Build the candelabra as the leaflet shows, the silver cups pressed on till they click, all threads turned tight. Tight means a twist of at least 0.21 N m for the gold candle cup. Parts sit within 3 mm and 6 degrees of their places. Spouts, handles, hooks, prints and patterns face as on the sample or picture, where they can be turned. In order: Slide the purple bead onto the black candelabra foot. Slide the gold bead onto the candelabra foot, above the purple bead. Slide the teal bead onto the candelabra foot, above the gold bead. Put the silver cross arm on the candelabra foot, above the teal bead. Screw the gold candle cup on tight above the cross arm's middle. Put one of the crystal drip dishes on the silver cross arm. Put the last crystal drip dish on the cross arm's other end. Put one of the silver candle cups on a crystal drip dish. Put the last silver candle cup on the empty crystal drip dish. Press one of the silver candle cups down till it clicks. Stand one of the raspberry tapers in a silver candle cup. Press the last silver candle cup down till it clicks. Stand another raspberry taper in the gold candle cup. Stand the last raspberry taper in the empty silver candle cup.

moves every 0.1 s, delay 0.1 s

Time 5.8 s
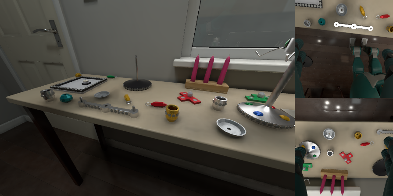C528 R528482288500600501403500523126t500425646i512574647m488574647e600438271 L454466322500600500597500478126t500575645i512426647m488426647e391423284 E514528

hold
E491499
E468496
E436491
E402487
E376483
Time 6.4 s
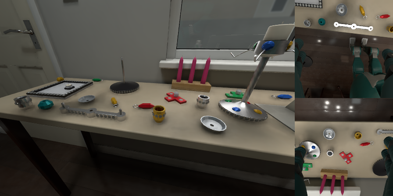C526 R518483292500600501400500507126t500425646i512574647m488574647e592438286 L439467313500600500600500493126t500575645i512426647m488426647e383424267 E505527

E360482
E359481
E372483
E398486
E433491
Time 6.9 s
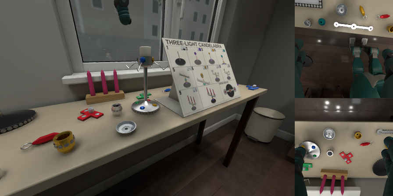C521 R470485288499600500420500440126t500425646i512574647m488574647e530441331 L396469253500600500580500560126t500575645i512426647m488426647e384426181 E464521

hold
hold
hold
hold
hold
hold
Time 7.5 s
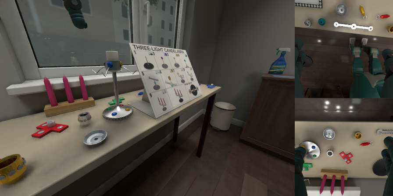C520 R460486282499600500431500427126t500425646i512574647m488574647e511441335 L393469235499600500569500573126t500575645i512426647m488426647e394427162 E454520

hold
B500499500
B500497499
B501495499
B502493499
B502490498
B502487497
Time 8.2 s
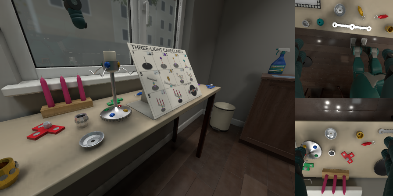C520 R460486282499600500431500428126t500425646i512574647m488574647e511441334 L393470235499600500569500573126t500575645i512426647m488426647e394427162 E454520

B502485497
B503483497
B504481496
B504479495
B504476495
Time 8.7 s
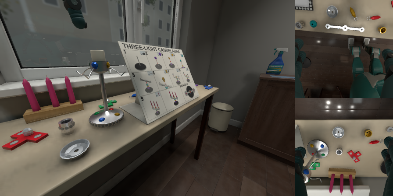C520 R460486282499600500431500427126t500425646i512574647m488574647e511441334 L393470235500600500569500573126t500575645i512426647m488426647e393427161 E454520

B504474495
B504472494
B505471494
B506469494
B506468493
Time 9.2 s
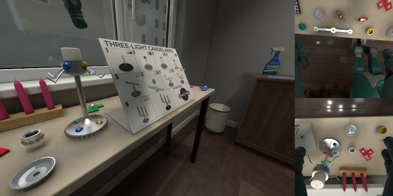C520 R460486282499600500431500427126t500425646i512574647m488574647e510441333 L393469235499600500569500573126t500575645i512426647m488426647e393427160 E454520

B505466493
B506465493
B506464492
B506462492
B506461492
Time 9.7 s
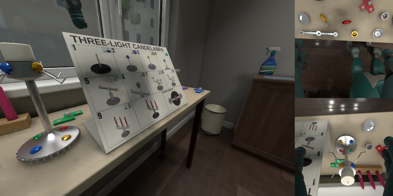C520 R460486282499600500431500427126t500425646i512574647m488574647e510441333 L393470235500600500569500573126t500575645i512426647m488426647e393427160 E454520

B507461492
B507460492
B507460492
B507459491
B507459491
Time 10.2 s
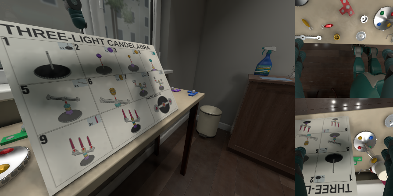C520 R460486282499600500431499428126t500425646i512574647m488574647e510441333 L393470235500600500569500573126t500575645i512426647m488426647e393427160 E454520

B507459491
B507459492
B507460492
B507460492
B506460491
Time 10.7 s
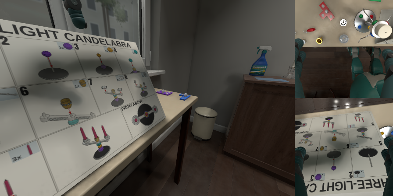C520 R460486282499600500431499427126t500425646i512574647m488574647e510441333 L393469235499600500569500573126t500575645i512426647m488426647e393427160 E454520

B506461492
B506462492
B507463492
B506464492
B506465493
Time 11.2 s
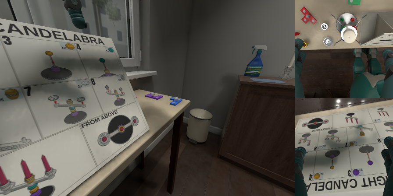C520 R460486282499600500431499427126t500425646i512574647m488574647e510441333 L393469235499600500569500573126t500575645i512426647m488426647e393427160 E454520

B506467494
B506468494
B505470493
B504471494
B504473494
